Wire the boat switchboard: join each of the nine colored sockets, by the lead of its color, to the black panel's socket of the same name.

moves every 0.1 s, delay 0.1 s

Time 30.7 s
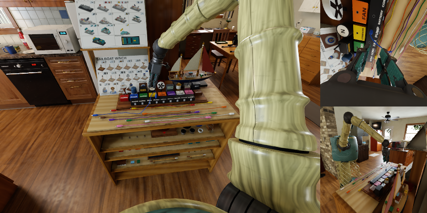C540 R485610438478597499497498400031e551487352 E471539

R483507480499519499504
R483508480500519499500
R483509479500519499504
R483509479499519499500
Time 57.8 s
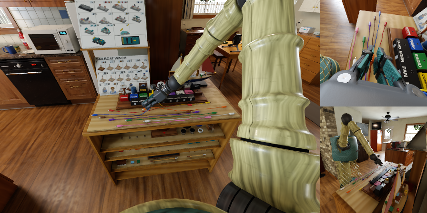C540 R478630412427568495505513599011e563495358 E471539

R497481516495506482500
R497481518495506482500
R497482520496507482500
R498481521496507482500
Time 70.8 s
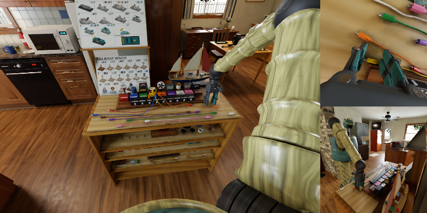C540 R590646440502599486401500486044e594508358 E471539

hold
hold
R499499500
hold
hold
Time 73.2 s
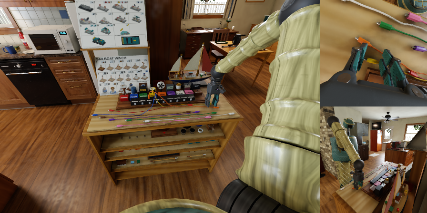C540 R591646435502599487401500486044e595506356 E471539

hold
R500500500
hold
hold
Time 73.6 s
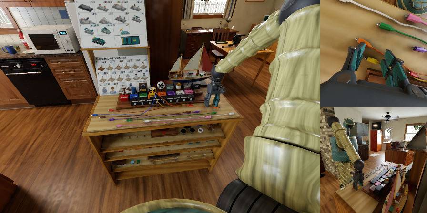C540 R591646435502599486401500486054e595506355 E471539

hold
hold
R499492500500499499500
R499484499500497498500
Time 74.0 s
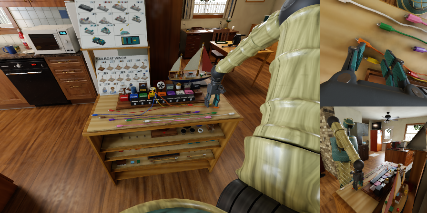C540 R591645435502599486401500485054e595505355 E471539

R499483499498493496500
R499487499496489493500
R498490501495486492500e479496507
R498491501495485491500e479496507
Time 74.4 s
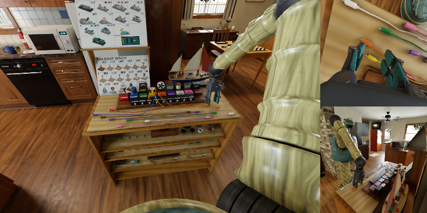C540 R591639435513598482405507470054e588502356 E471539

R499492501495484491500
R497491501495484491500
R496490501495485491500
R497491501494485491497
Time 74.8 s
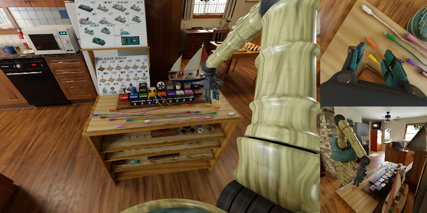C540 R590636435530593480416516448054e578500358 E471539

R498491501495485491500
R498492502495485490500
R497492502495484490500
R496492502495484491500
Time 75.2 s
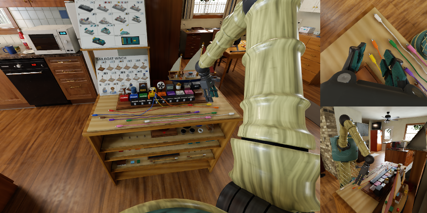C540 R589632436547586482433521429051e566499361 E471539

R497494501495485491500
R498495501495485491497e478499502
R498495502495485491500
R498496502495485491500
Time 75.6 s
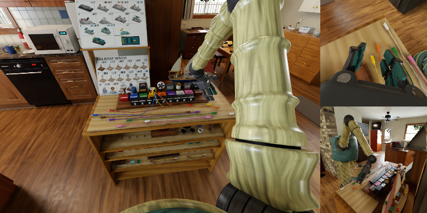C540 R588630437562578488454523414048e556498361 E471539

R499498502495485491500
R499499502495484491500
R500500502495485491500
R500501501496487492500
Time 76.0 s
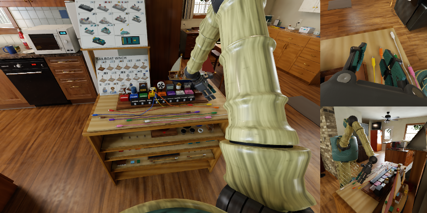C540 R588630439573568497478520405048e545498362 E471539

R500502500497490494500
R501503500498493496500e492502502
R501502499499496498500
hold
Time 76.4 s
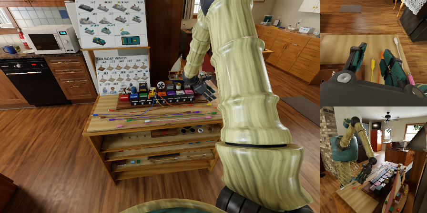C540 R588631439577564503490518402048e541499363 E471539

hold
R499499500
hold
hold
hold
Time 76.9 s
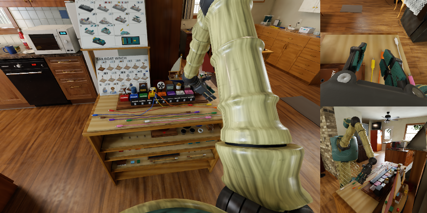C540 R588631439577564504490518402048e540499363 E471539

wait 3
R499502499499498497484
R499505499498496495469
R497507499496494492500
R496509499496492490500
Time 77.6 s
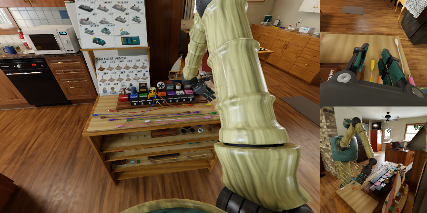C540 R588632439579561505494516402027e537501364 E471539

R495512499495491489500
R495513498495490488500
R496512499495490488500
R496511499495491489500
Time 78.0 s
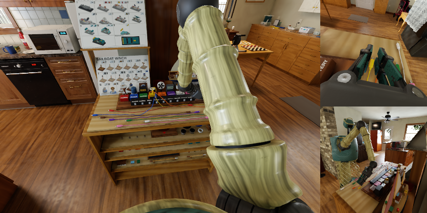C540 R586637438587548512509509401017e523508368 E471539

R497510499496493491500e478519506
R498511499498495494500e485516505
R500512499499497496500e491515505
R502511499e496512505
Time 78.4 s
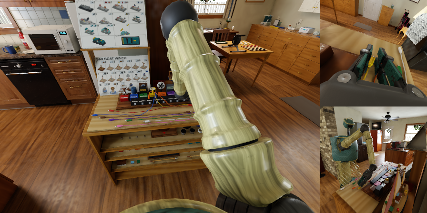C540 R585643438591537519521501402017e512518371 E471539

R501507499
hold
hold
R500501500
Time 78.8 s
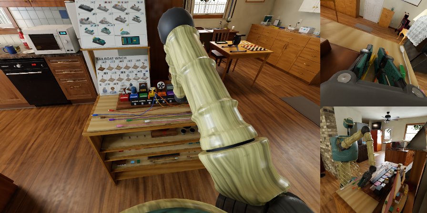C540 R586645438591535520521500402017e511520372 E471539

R500501500500500500483
hold
hold
R500500500500500501500
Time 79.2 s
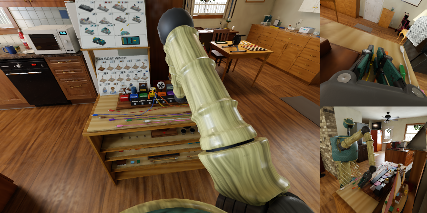C540 R586645438592535520521500402011e511520372 E471539

hold
hold
R499494500499499501500
R497487500498499503500
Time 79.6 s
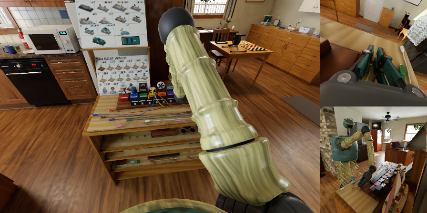C540 R586645438591536520521500402011e512520372 E471539

R493485500496497508500
R490486501493495512500
R486486503491495514500
R483485504490495515500e544465485
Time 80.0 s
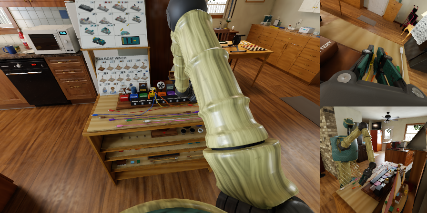C540 R582639439583551521528494404011e522506366 E471539

R478484505491494515500e548468484
R476482505491493515500
R473481505491494515500
R470480506490494515500
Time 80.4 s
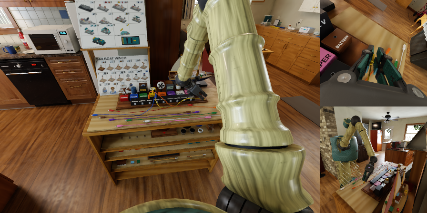C540 R571631441568571519538489408011e542494359 E471539

R469480507490494515500
R468480507491494516500
R467480507491494516500e548500494
R466480507490494515500e545506497
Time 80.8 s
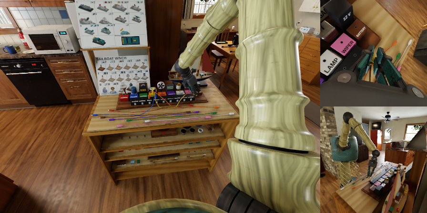C540 R557623444548586514549486414011e561490354 E471539

R465481507490494515500
R465482508490494515500
R466483507490494515500
R467485506491494515500
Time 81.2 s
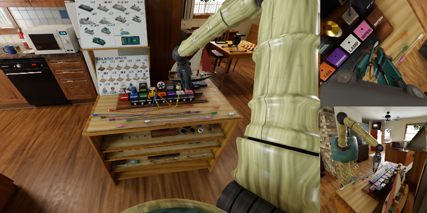C540 R544616447530595505559486421011e573494355 E471539

R469487506491494515500
R470488506490494516500
R472491506490494516500
R474494505490494515500
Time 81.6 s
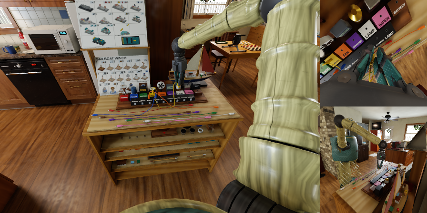C540 R530610450506599492570490429011e583504360 E471539

R477496504490494515500
R480499503490495515500
R484504502491495515500
R488509501492495513500
